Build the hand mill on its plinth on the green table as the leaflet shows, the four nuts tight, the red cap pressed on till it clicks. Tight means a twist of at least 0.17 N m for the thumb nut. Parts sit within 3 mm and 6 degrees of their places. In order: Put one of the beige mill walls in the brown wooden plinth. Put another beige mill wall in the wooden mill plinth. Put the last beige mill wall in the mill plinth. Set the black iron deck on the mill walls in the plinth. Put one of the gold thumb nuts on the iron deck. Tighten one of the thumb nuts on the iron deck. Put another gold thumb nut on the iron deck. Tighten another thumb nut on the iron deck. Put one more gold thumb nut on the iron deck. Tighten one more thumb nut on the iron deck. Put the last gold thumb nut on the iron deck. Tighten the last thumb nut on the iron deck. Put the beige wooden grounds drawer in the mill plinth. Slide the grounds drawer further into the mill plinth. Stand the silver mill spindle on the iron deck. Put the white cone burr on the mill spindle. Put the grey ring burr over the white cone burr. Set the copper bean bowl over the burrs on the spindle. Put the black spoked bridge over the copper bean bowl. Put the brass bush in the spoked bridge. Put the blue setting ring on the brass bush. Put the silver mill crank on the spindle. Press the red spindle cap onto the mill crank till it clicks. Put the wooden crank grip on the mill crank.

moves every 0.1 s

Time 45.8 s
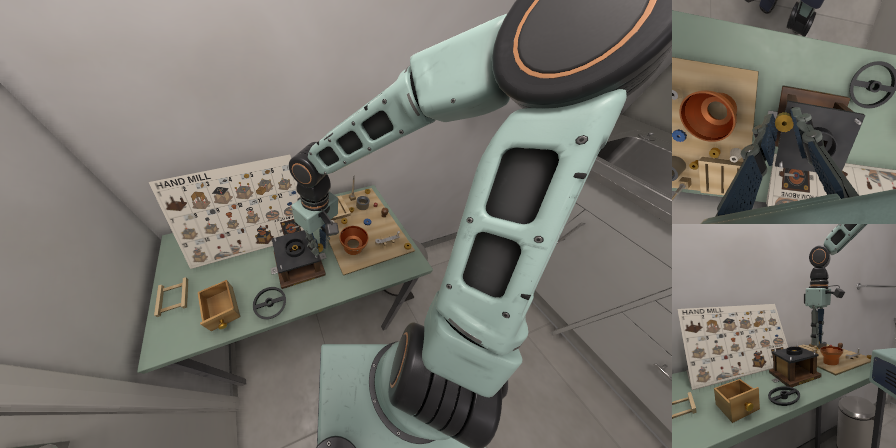C550 R486636338500600501432501427022e543511299

R489510493499483500500e512516522
R494507497499492501500e507510513
Re503503504
hold
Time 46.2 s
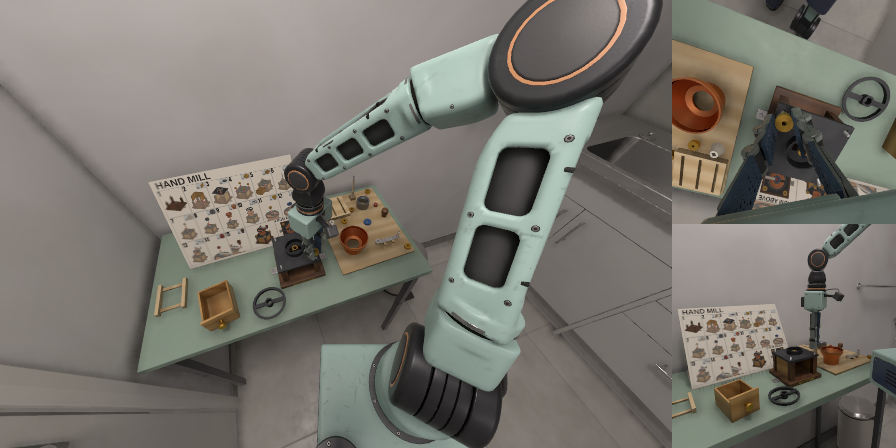C550 R484638337500600500440500420022e546516305

hold
hold
hold
R502502499501500499500e501502503
R503505499e502504505
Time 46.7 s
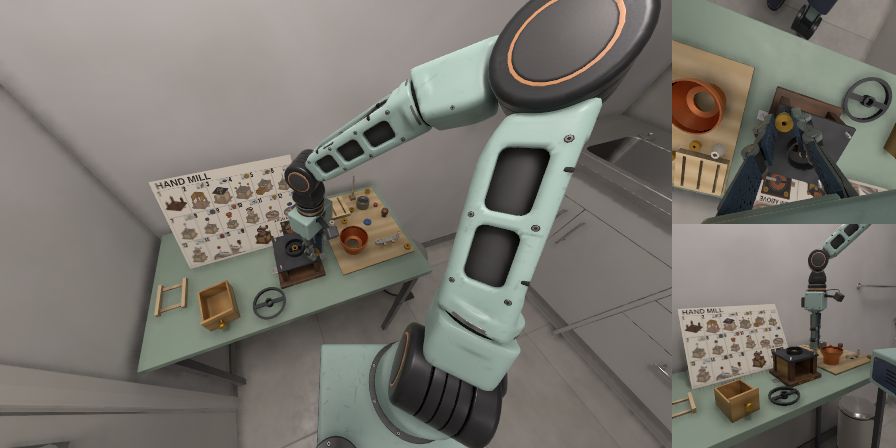C550 R485639336501600501440501420022e546516305

R502507499500500499500e503506508
R500507500e503507509
R499507500e501506507
R500507500
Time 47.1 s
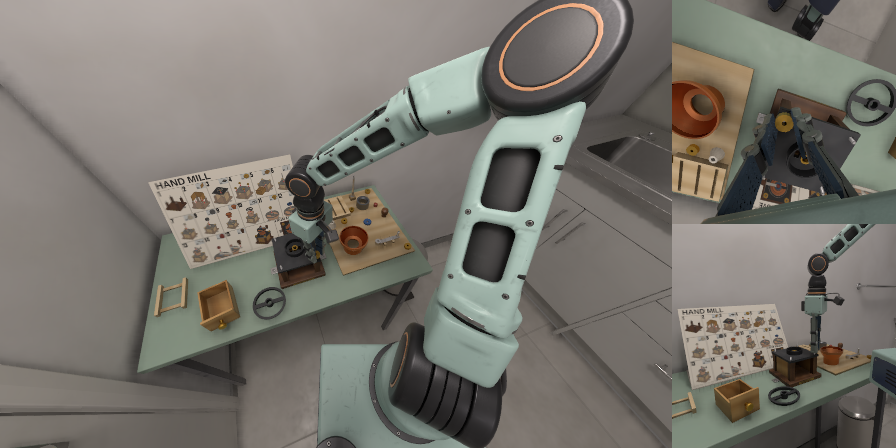C550 R485642336501600500440501420022e547519308

R500505500
hold
hold
R500500500500512500500
